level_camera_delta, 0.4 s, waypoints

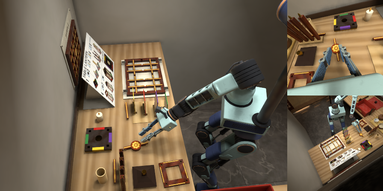R 1 1086 696, -73 65 -21, -27 0 96, 30. Base. Camera 1173, 0 74 67, 100 0 0

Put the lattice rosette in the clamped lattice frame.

R500557500500501501500 B500500500
